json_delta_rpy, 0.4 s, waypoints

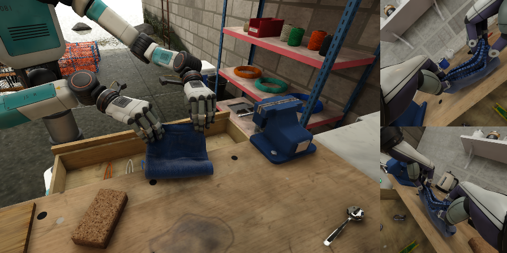R 619 -8 244, 54 20 -82, 84 -2 55, 4, tips 16 37 123, 21 56 121, 5 55 125, -12 45 117, -28 50 106. L 691 74 245, 38 -35 -85, -62 58 -52, 2, tips 21 -42 123, 22 -61 123, 10 -58 125, -13 -49 119, -28 -51 106. Camera 915 -318 566, -44 69 -58, 84 55 2

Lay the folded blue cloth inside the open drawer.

{"right": {"position": {"x": -16.0, "y": -16.5, "z": 59.8}, "rotation": {"roll": 5.5, "pitch": 5.9, "yaw": 0.3}, "grip": 0.00, "thumb": {"thumb_x": 6.1, "thumb_y": 41.2, "thumb_z": -25.2}, "index": {"index_x": -1.4, "index_y": -24.2, "index_z": -11.0}, "middle": {"middle_x": -0.1, "middle_y": -16.5, "middle_z": -8.3}, "ring": {"ring_x": 0.0, "ring_y": -0.4, "ring_z": 0.0}, "little": {"little_x": 0.2, "little_y": 0.1, "little_z": 0.0}}, "left": {"position": {"x": -18.4, "y": -14.7, "z": 59.2}, "rotation": {"roll": 5.4, "pitch": 6.4, "yaw": 0.5}, "grip": 0.00, "thumb": {"thumb_x": 1.4, "thumb_y": -41.1, "thumb_z": -27.3}, "index": {"index_x": -2.6, "index_y": 26.2, "index_z": -9.8}, "middle": {"middle_x": -4.4, "middle_y": 17.5, "middle_z": -9.0}, "ring": {"ring_x": 0.0, "ring_y": 0.1, "ring_z": 0.0}, "little": {"little_x": 0.0, "little_y": -0.5, "little_z": -0.3}}}
